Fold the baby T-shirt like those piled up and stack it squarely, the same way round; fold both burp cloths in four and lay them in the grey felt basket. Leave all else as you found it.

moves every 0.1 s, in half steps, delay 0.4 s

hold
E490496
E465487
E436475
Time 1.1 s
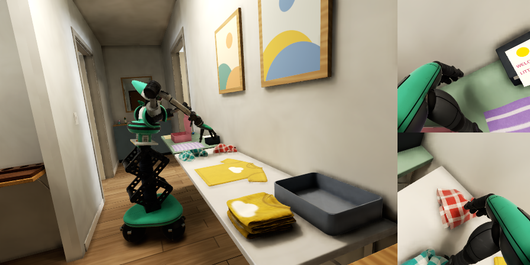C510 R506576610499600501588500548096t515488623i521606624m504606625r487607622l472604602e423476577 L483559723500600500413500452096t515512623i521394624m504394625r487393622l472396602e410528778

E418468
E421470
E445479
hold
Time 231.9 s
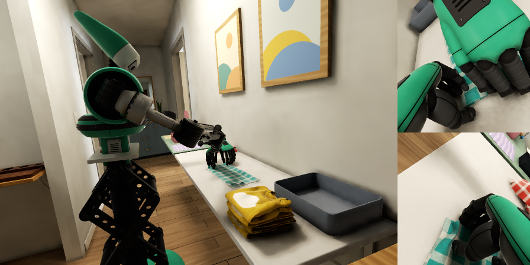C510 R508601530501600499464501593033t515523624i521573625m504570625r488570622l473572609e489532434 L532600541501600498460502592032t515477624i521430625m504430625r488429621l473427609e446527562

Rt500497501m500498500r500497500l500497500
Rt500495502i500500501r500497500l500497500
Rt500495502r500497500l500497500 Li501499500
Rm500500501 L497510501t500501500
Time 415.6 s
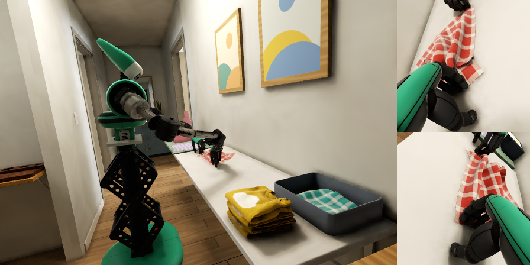C510 R514601538500600501484499599041t515519624i521575625m504575625r487575622l472577609e463529460 L486601618500600500433500574041t515481624i521425625m504425625r487424621l472423609e398520662

R499506496498494499500i500499500 L505506504501530503500
R499506496498494499500 L507506504501528503500
L508506503502528501500i500500499
R501504498497494501500 L508506503502530501500
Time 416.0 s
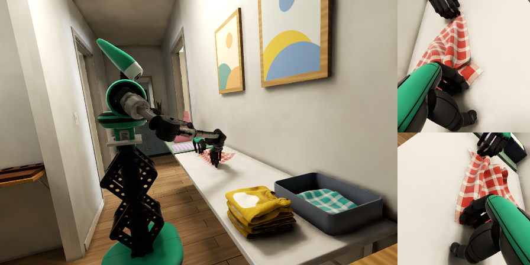C510 R514601538500600501480499598041t515519624i521575625m504575625r487575622l472577609e463529461 L487600618501600500447500585041t515481624i521426626m504425625r487424621l472423609e401522660

Ri500498501m500500501 L507504504502528501500
R501506498500496500500 L505504504502520501500
L504504501502512501500
Ri500499500 L502504501502506501500i501501500
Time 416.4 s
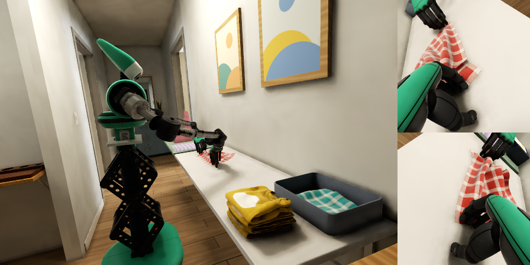C510 R514601537500600500477500597041t515519624i521575625m504575625r487575622l472577609e464529461 L489600619500600500466500594041t515481624i520425625m504425625r487424621l472423609e406524657

hold
hold
hold
R499498496t500501500i500498499m500499499r500498500l500499500 L497496501t500498500i500500501r500504500l501504500
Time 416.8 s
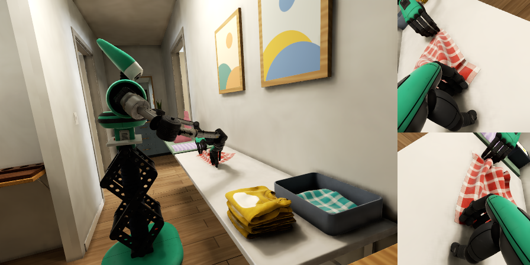C510 R514600537500600501474499597041t515519624i521575626m504575626r487575622l472577609e464529462 L490601619500600500479500598041t515481624i521425625m504425625r487424621l472423609e411524654

R499488496 L497486501t501490499i500504500m500502500r500505500l501505500
R500480500 L500478500t500498500i500501500m500501500r500503500l500502500
R499478502 L501476498t500490498i500505499m500504499r500504500l500503500
R499484502500498500500i500501500 L497482495500498500500t499504500i500499500m500501500r500498500l500497500
R499490504499496502500 L496490492500494500500
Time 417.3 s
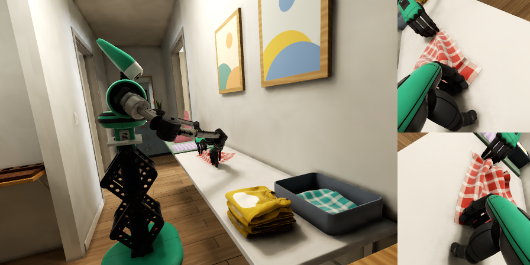C510 R514600537500600501474499597040t515519624i521574626m504574626r487575622l472577609e464529462 L489600619500600500479500598041t515481624i521425625m504425625r487425621l472424609e411524654

R497494508499492502500 L494494485499486502500l500497500
R494496511498486499500 L494496479499480502500t500503501
R492498512498484499500 L492498474500476500500
R491498514500484500500 L489498471498474499500
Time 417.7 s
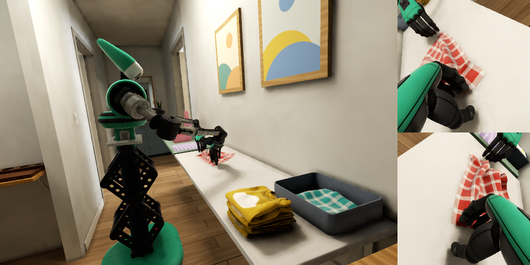C510 R514597537500600500473500596038t515520624i521573625m504574625r487574622l472576609e464528460 L489596619500600501479500598030t515473623i521429625m504428624r487430621l473427609e410523656

R490498518500482500500 L487496468498474499500
R490498518500482500500 L488496466498476499500e485490512
R490498516500486500500 L491498470500480500500
R491498514498490499500 L492498472500484500500
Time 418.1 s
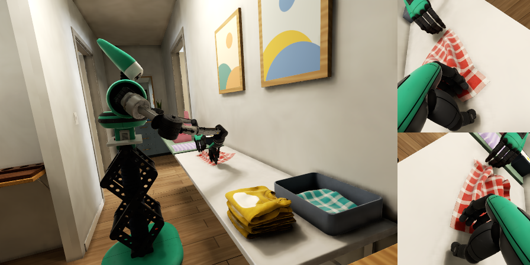C510 R513596539500600499465501594039t515520624i521573625m504574625r487574622l472576609e466528463 L488595615499600501466499594038t515480624i521427625m504427625r487427621l473424609e406522658

R494504513498494499500 L493504477498490499500
R494508511 L494510481
R496514505 L496516488500498500500
R497518501 L499522496
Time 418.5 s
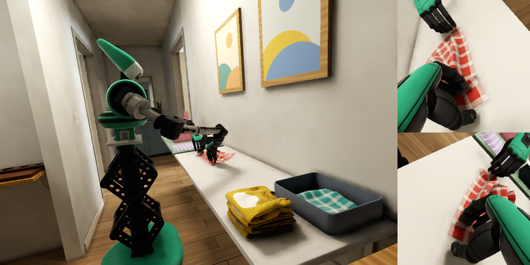C510 R511595543500600500454500589039t515520624i521573625m504574625r487574622l472576609e467529467 L486595608499600500449500586038t515480625i521427625m504427625r487427621l473424609e403521660

R498518499 L500520500
R500514500 L500514500
hold
L500502500
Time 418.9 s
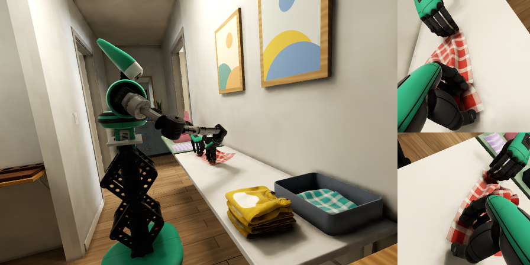C510 R510597545500600499451501587039t515520624i521573625m504574625r487574622l472576609e468529469 L485597604500600500445500583038t515480625i521427625m504427625r487427621l473424609e403521660

hold
hold
R500500500
R500502500 L500504500
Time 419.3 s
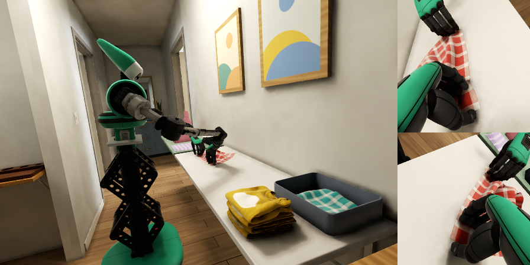C510 R510600545500600499451501587039t515520624i521573625m504574625r487574622l472576609e467530470 L485600604500600500445500583038t515480625i521427625m504427625r487427621l473424609e403523659

R500506500 L498506499
R498508499 L498506499
R498506499 L500508500
R500508500i500500501m500500501
hold
Ri500501501
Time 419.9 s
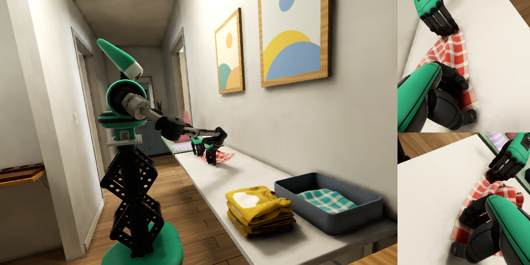C510 R510601545500600499451501587039t515520624i521573625m504574625r487574622l472576609e467531470 L485601604500600500445500583038t515480625i521427625m504427625r487427621l473424609e403523659

Ri500502501 Lm500499501
Li499499501
Ri500503501m500502501
hold
R501508498499500502500 Lt501499499m499498500
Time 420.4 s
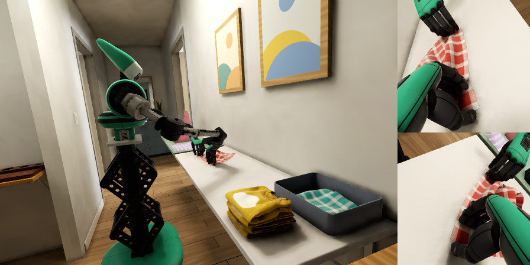C510 R510601545500600500451500587037t515520624i521572625m504572625r487574622l472576609e467531471 L485601603500600500445500583038t515480625i521427625m504427625r487427621l473424609e403523659

Ri501504500 Li500498500
R501508498500500500500
Rm500502501 L499508502
Lt500500501
hold
Li501497501
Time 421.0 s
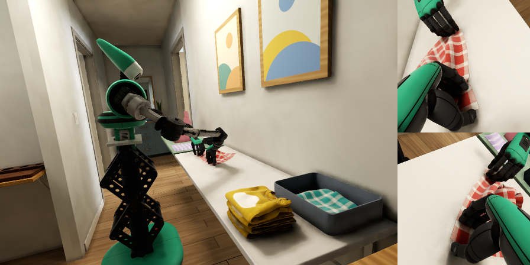C510 R510601545499600500451499587038t515520624i521572625m504573625r487574622l472576609e467531471 L485601603500600499445501583037t515479624i520428625m504427625r487427621l473424609e403524659

Lt499501500
Ri500502500
Lm501500501
Rt500502500i500499500m500498500r500497500l500497500 Lt499497500i500503500m501502500r500502500l500503500
R498506499t500505500i500496500m500495500r500495500l500495500 L500508500t500495500i500506500m500505500r500505500l500505500
R497506501r500495500l500495500 L501508498i500506500m500505500l500505500
R499506502t500504500i500496500m500495500r500495500l500495500 L501508498t500495500i500506500m500505500r500505500l500505500
R499506502t500504500i500496500m500495500r500495500l500495500 L501508498t500496500i500506500m500505500r500504500l500505500
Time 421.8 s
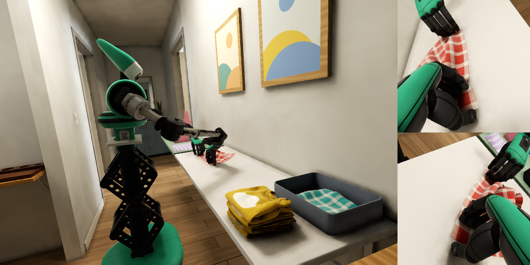C510 R510601545500600501451499587038t515520624i521574625m504573625r487573622l472576609e467531470 L485601603500600499445501583038t515480624i521427626m504426625r487427621l473424609e403524659

R497506501i500496500m500495500r500495500l500495500 L501510498t500496500i500506500m500505500r500504500l500505500
R497506503t500504500i500496500m500496500r500495500l500495500 L501510498t500496500i500506500m500505500r500504500l500505500
R499508502t500504500i500497500m500496500r500495500l500495500 L501508498t500495500i500507500m500505500r500504500l500505500
R499508502t499504500i500497500m500496500r500495500l500495500 L501508498t500495500i500507500m500505500r500504500l500505500
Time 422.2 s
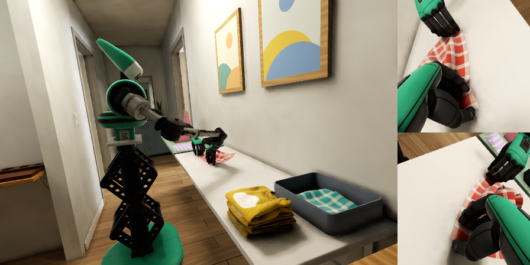C510 R509601546500600501451499587028t515525624i521570625m504567625r487567622l472570609e467531471 L485601603500600499445501583027t515474624i521433626m504432625r487433621l472431609e404524658

R497508503t499505500i500497500m500496500r500494500l500495500 L501510498t500495500i500507500m500505500r500505500l500505500
R497508503t499505500i500497501m500496501r500494500l500495500 L501510498t500495500i500507500m500505500r500505500l500505500
R497508503t500506500i500497501m500496501r500494500l500495500 L501508498t500495500i500507499m500505500r500505500l500505500
R497508503t500507499i500496500m500495500r500494500l500495500 Lt500495500i500507498m500505500r500505500l500505500
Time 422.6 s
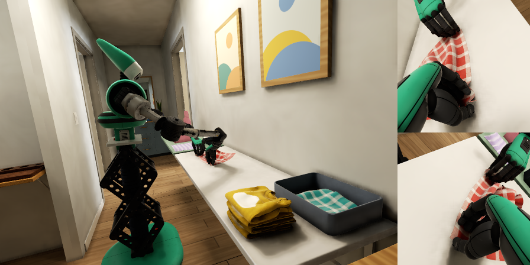C510 R509601546500600501451499587020t516529624i521565625m504562625r487561622l472563609e467531471 L486601602500600499445501583015t515470624i521441626m504438625r487438621l472437609e404524658

Rt500506500i500495500m500495500r500494500l500495500 L499510502t500494500m500506500r500505500l500505500
R500508500t500505500i500496500m500495500r500494500l500495500 Lt500493500m500505500r500505500l500505500
Rt500504500i500496500m500495500l500495500 L500510500t500498499m500506500r500505500l501505500
Rt500506500i500495500m500495500l501496500 L500510500t500489497m500503499r500505500
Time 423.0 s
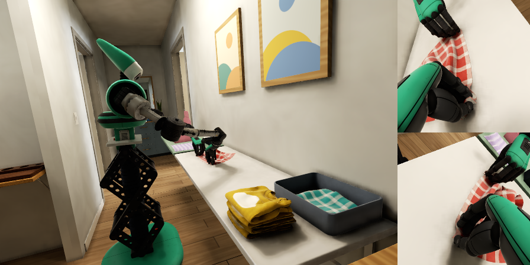C510 R508601547500600501451500587009t515534625i521560625m504556625r487553622l472557609e467531471 L486601601500600499445501583004t515465625i521449626m504444626r487444621l472443609e405524657

Rt500507500m500495500 Lt502474490i498513495m501506497
Rt500503499i500495500m500500499 Lt505461481i497519491m501509494l500501500
R501510496i500494499m500500499 Lt506458477i497522489m501510494
Ri500493498 Li497523489
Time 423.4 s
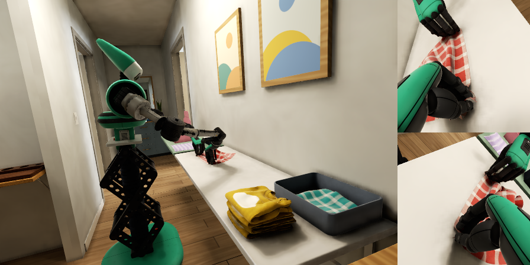C510 R508601548500600501451499587001t515538625i521555625m504551626r487547622l472551609e467532471 L486600601500600500445500583000t515464626i521449625m504450626r487450622l472450609e405524657

Rt502521493i499491496m500493497 Lm500511494
Rt504534485i498485493m501490496
Rt506544476i497480489m501487493 Lm500513494
Rt505540477 Lt508461478
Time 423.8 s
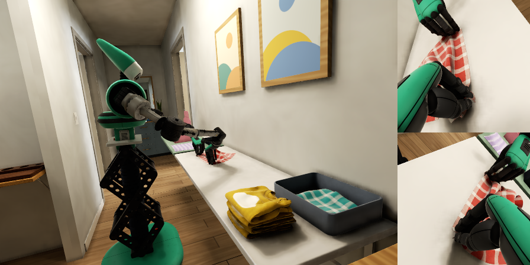C510 R508601548500600501451500587000t515537625i521552626m504552626r487547622l473549609e467532471 L487601601500600500445500583000t514459624i522449626m505449625r487453622l472451609e405524657

Rm500487493
Ri497484491
Li496522489
hold
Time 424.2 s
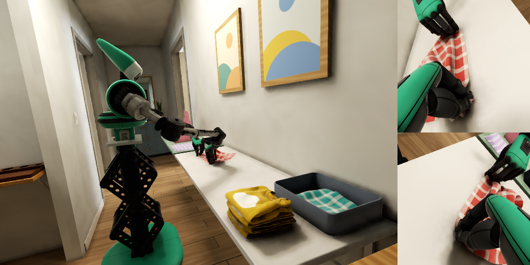C510 R508601548500600500451500587000t515542625i521548624m505551626r487547622l473549609e467532471 L486601601500600500445500583000t512459624i522451625m503449625r487453622l472451609e405524657

hold
hold
Lt509461478
hold
hold
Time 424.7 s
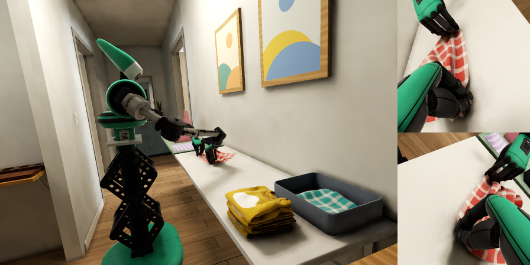C510 R509600548500600501451500587000t516542624i522548624m507552626r487547622l473549609e467531471 L487601601500600500445500583000t511458624i522453625m503449626r487453622l472451609e405524657

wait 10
R502500501500500500500 L501500503500500500500i497519490
hold
R502502501 L500502500
Lm502514493
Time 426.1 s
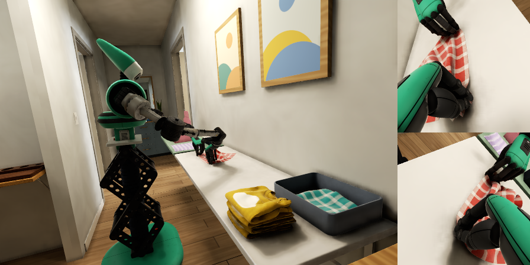C510 R508600548500600500451500587000t516542624i522548624m507552626r487547622l473549609e467531471 L487601601500600500445500583000t511458624i522454624m503449626r487453622l472451609e405524657

hold
hold
hold
hold
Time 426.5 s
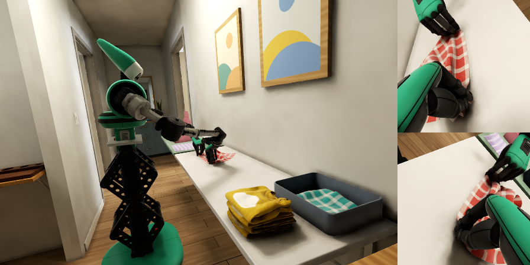C510 R509600548500600501451500587000t516542624i522549624m508552626r487547622l473549609e467531471 L487600601501600500445501583000t510458624i521454624m503448626r487453622l472451609e405524657

Lt509463479
hold
hold
hold
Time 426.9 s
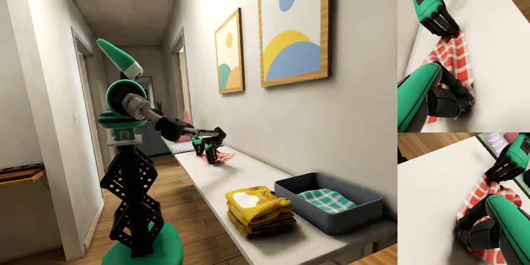C510 R509600548500600501451500587000t516542624i522549624m508552626r487547622l473549609e467531471 L487600601501600500445501583000t511456623i521454624m509445628r487452622l472451609e405524657

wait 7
R500504500
R500506500 L499508502
hold
hold
hold
R500496500500502500500 L497496501
R498484499500504500500 L497484501501502503500
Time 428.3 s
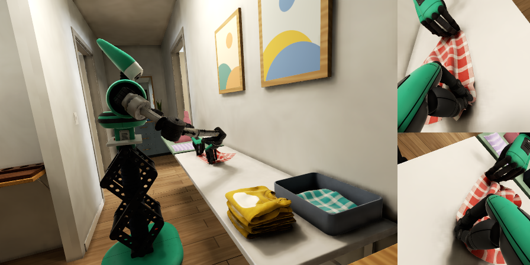C510 R509600548500600501451500587000t516542624i522549624m508552626r487547622l473549609e467531471 L487600601501600499445501583000t511455623i521454624m510443628r487453622l472451609e405524657

R497470501500506500500 L500470500
R495462503500508500500 L501464498500504500500
R494460504499508502500 L499462497500504500500
R495462503499508502500 L498462499502504501500
R497468503500508500500 L500468500
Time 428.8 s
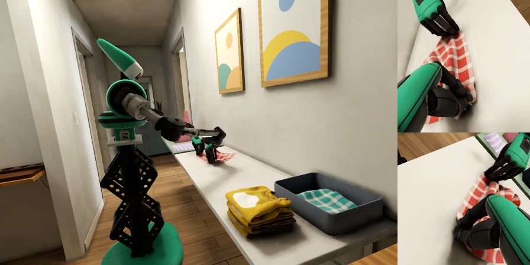C510 R509599548500600501453500588000t516542624i522549624m508552626r487547622l473549609e467531470 L487599601500600500445500584000t511455623i521454624m510443628r487453622l472451609e405523658

R497478501500506500500 L501478498499502502500
R500488500
L500496500
hold
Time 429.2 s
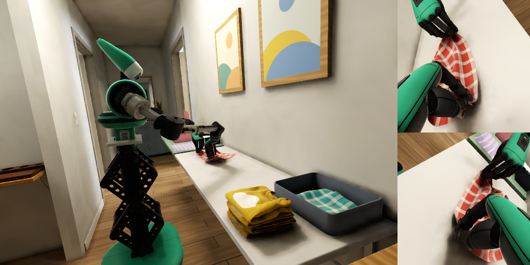C510 R508591548500600500458500591000t516542624i522549624m508552626r487547622l473549609e467529467 L486591601500600500448500585000t511455623i521454624m510443628r487453622l472451609e405520660

L500500500
hold
hold
R500484500500504500500 L503484503500504500500
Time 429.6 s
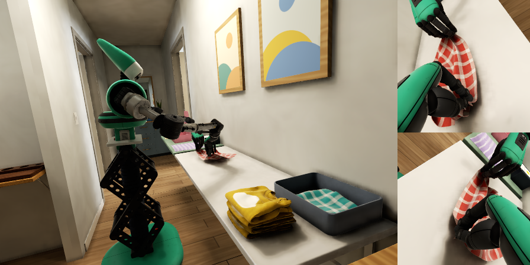C510 R507588549500600500460500592000t516542624i522549624m508552626r487547622l473549609e467528465 L486588601499600500449499586000t511455623i521454624m510443628r487453622l472451609e405519660

R501468503498510499500 L509468505500506500500
R501448503498514499500 L512450508501508498500
R501436503500516500500 L511436510501512498500
R501430503503516499500 L509428510500512500500e511470506
R499430502500514500500 L508428507500510500500
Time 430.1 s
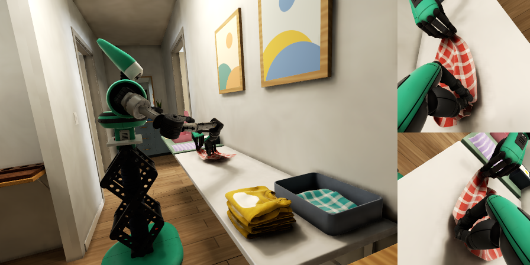C510 R508585549500600500462500593000t516542624i522549624m508552626r487547622l473549609e467528465 L487585601499600500450500587000t511455623i521454624m510443628r487453622l472451609e405519660

R499430502500510500500e508472488 L504430506500508500500
R500430500500508500500e510472491 L503432503500506500500
R498430499e508476494 L501430503
R496430499e508476496 L497430501
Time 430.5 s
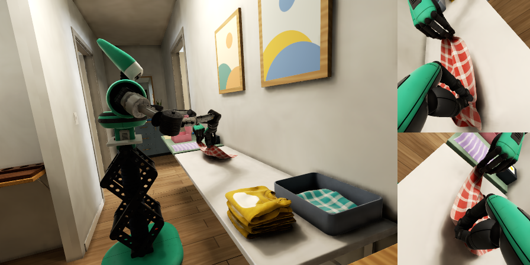C510 R508572549500600500473500596000t516542624i522549624m508552626r487547622l473549609e467523461 L490572603500600500457500590000t511455623i521454624m510443628r487453622l472451609e407515661

R492430497 L491430497
R487430496 L487430494
R483430494 L483430494
R481430494 L480430496
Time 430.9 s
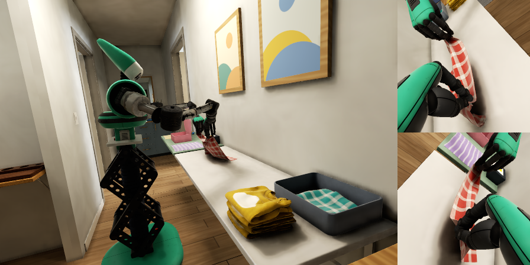C510 R508556549500600500478500597000t516542624i522549624m508552626r487547622l473549609e468518459 L490556604501600500460500592000t511455623i521454624m510443628r487453622l472451609e408509662

R479432495 L477432492
R477434494 L478434490e496470507
R475436492 L475436492
R472436490 L472436490499500502500
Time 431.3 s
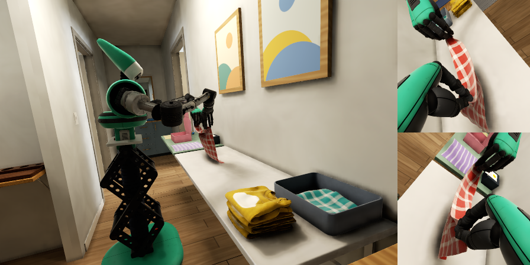C510 R505541548500600500478500597000t516542624i522549624m508552626r487547622l473549609e470513457 L487541603501600500460500592000t511455623i521454624m510443628r487453622l472451609e407504664

R468436489 L468436489
R466440489e497474489 L468440489
R470454490 L470452490
R479466493 L477466492
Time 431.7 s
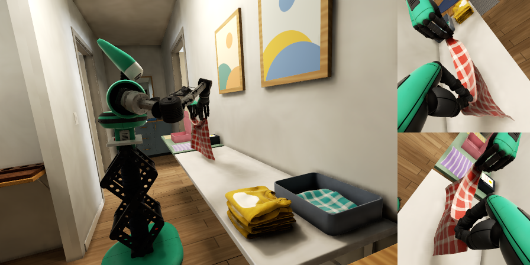C510 R499527547500600500477500597000t516542624i522549624m508552626r487547622l473549609e470509456 L482527601501600500460500592000t511455623i521454624m510443628r487453622l472451609e405498665

R489484496 L489484496
hold
R502500501
hold
